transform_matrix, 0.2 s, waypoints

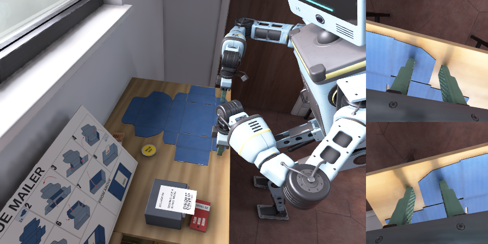R 452 -96 14, 0 7 -100, 5 100 7, 40. L 470 239 14, 0 -8 -100, 5 100 -8, 40. Base. Camera 587 839 719, 5 -72 -70, -99 -10 4
right matrix: -0.998 0.055 0.002 0.452 0.055 0.996 0.074 -0.096 0.002 0.074 -0.997 0.014; gripper: 0.040
left matrix: -0.999 0.053 0.000 0.470 0.053 0.995 -0.082 0.239 -0.004 -0.082 -0.997 0.014; gripper: 0.040
base: 0.000 0.000 0.000

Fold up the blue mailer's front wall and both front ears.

right matrix: -0.999 0.045 0.001 0.452 0.045 0.996 0.081 -0.088 0.003 0.081 -0.997 0.013
left matrix: -0.999 0.038 0.003 0.471 0.038 0.995 -0.089 0.232 -0.007 -0.089 -0.996 0.013
